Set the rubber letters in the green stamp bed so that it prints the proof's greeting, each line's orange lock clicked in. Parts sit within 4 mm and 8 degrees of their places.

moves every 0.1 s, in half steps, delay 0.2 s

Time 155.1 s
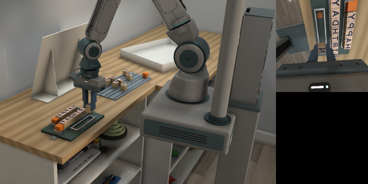C524 R464663568499600500411499545021e504526585

R503528503
R503524503
R503520503
R501514502
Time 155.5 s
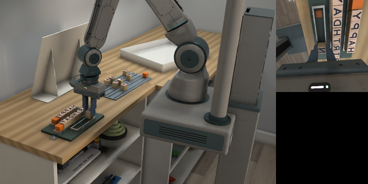C524 R464669569499600500411499545021e499530584

R501508502
hold
hold
R500500500
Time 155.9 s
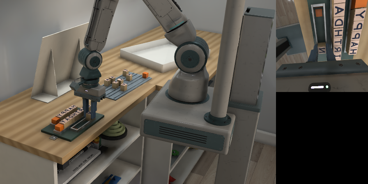C524 R464671569499600500411499545021e496532583

hold
hold
hold
R500500500500500500513
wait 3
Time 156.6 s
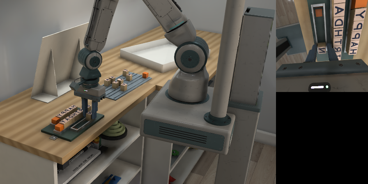C524 R464671569499600500411499545034e496532583

R500490500
R501464502
R503442516
R507434552498502501500
R510444590
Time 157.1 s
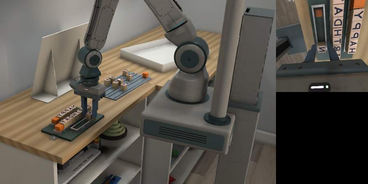C524 R464668569499600500411499545034e499530584

R513468616500502500500
R514488623502502499500
R514498626500504497500
R514500629
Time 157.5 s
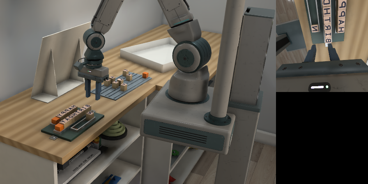C524 R467657586498600500411499546034e512523595

R515500631500504500500
R514500629
R515500628501504502500
R517500629
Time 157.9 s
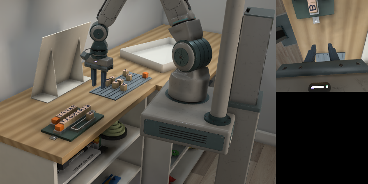C524 R470657613500600500413500548034e519525608

R515502631502504499500
R513508622
R510518606
R509526583
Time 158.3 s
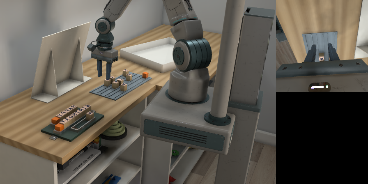C524 R473657637499600500413499550034e525530621

R505534550
R504530523
R499518506
hold
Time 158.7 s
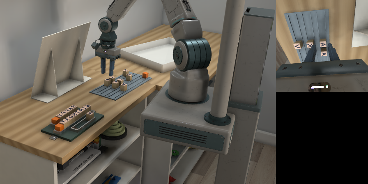C524 R475662658500600500414500551034e526537631

R500500500500502500500
hold
hold
R499512498
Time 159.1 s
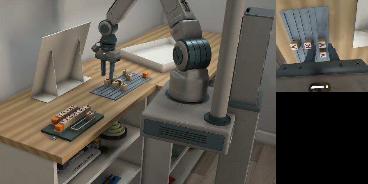C524 R475664659500600500414500551034e525538632

R499526498503502500500
R499534498
R499530498
R502522499
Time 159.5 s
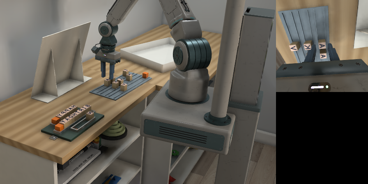C524 R475666659500600500414500552034e524540633

R500514500500500500479
hold
hold
hold
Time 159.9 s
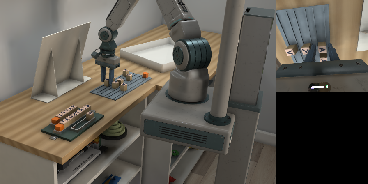C524 R475672659500600501415499552034e521542634

R500494500
R500468500
R501440494
R495422463
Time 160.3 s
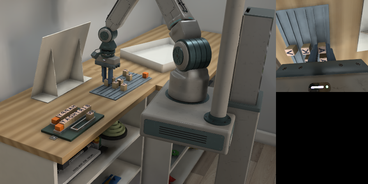C524 R475671659500600501415499552021e521542634

R490426425498498501500
R484450391
R483476371500496500500
R483494363
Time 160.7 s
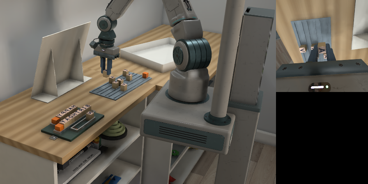C524 R474656648499600501415499552021e526532626

R480498363499496498500
R481500365497496500500
R481500365498496501500
R483500363
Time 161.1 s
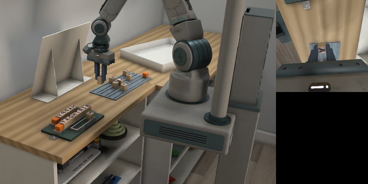C524 R469655620499600501413499549021e522525611

R483500363500496500500
R483502363
R482504366498496501500
R483510379
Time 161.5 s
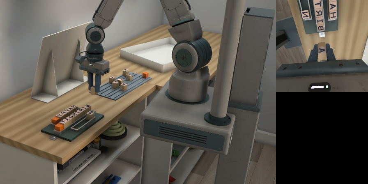C524 R466655591499600501412498547021e515523598

R485520398
R489530431499498498500
R494532461
R498522486
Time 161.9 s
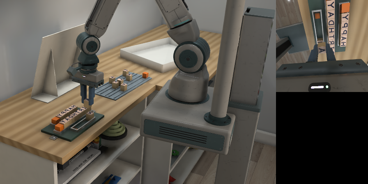C524 R462658567498600501411498546021e507524585

hold
hold
hold
R498510501
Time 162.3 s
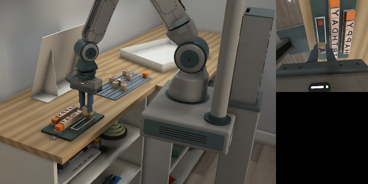C524 R462662564499600500411499545021e502527582

R499520498498500501500
R500528500
R501530502
R501530504
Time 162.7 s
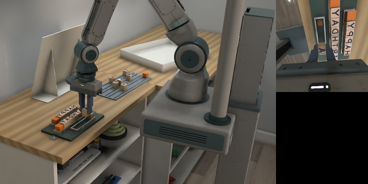C524 R462664564498600500411499545021e501528582

R501526504501500502500
R503520503
R501514502
hold
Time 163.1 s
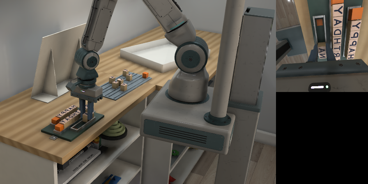C524 R462670564498600500411498545021e496531581

hold
R500500500
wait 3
R500500500500500500513
hold
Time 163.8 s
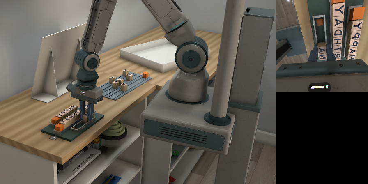C524 R462671564498600500411498545021e495532580

R500498500
R500478500
R501452504
R513436534
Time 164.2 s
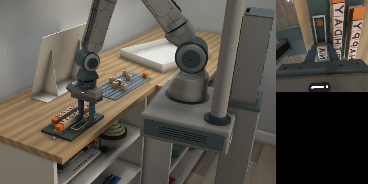C524 R462671564498600500411498545034e495532580

R525436570
R536456603499502498500
R539478619
R541494624499502498500
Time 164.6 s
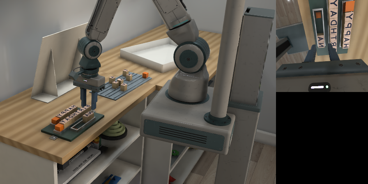C524 R464659571498600500411498545034e507525586

R541498624500504500500
R544500625
R541500624502502499500
R541500624502502499500
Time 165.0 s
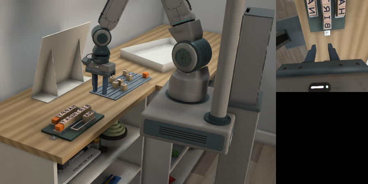C524 R472657594498600500412499547034e518522599

R541500624502504499500
R542500626
R541502624500502500500
R541502624500502500500
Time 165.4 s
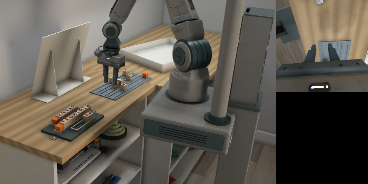C524 R481657620499600500413499548034e527523611

R541500624502504499500
R542500626
R541502624
R537512613500502500500
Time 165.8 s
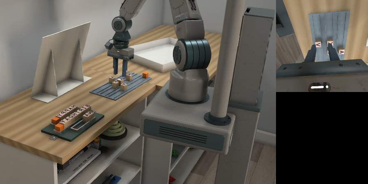C524 R491657650499600500414499551034e536527623

R531522597
R521530566503502500500
R512534537
R503524513
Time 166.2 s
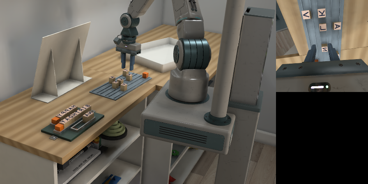C524 R499659674500600500414500552034e543535635

R501510504500500500500
hold
hold
R499514498
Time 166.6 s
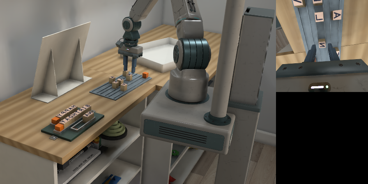C524 R501664679500600501415499552034e543539639

R499530498502502499500
R499536498
R499532498
R500524500
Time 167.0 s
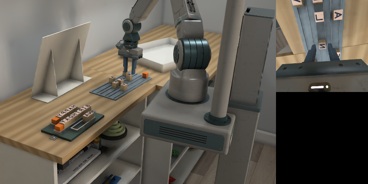C524 R501667679500600501415499552034e541540640

R500514500500500500479
R500506500
hold
hold
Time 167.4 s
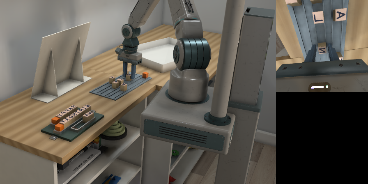C524 R500672679500600501415499553033e539543642

R500496500
R500472500
R499446496
R491426471500498500500
R480424441
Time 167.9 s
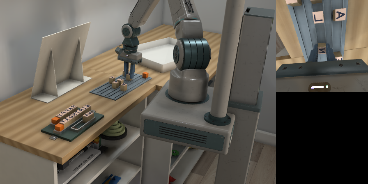C524 R500670679500600501415499553021e540542641

R467444410
R463472390500498500500
R460492380
R459498378498498501500
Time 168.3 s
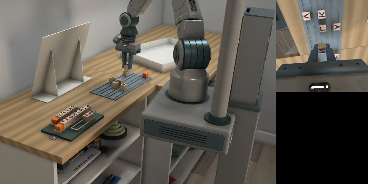C524 R497656668500600502415499552021e541531630

R459500378497496500500
R460500380
R458500381500498500500
R460500380500498500500
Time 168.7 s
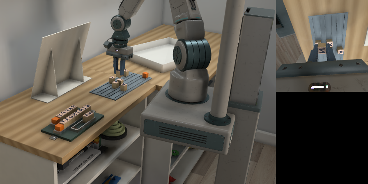C524 R488655642499600501414499550021e534525618

R459500378
R458500381498498501500
R458500381498496501500
R460502380
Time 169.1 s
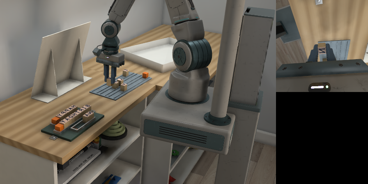C524 R479655617500600501413499549021e525522607

R459502378500498500500
R459502378500498500500
R458500381498496501500
R459504385
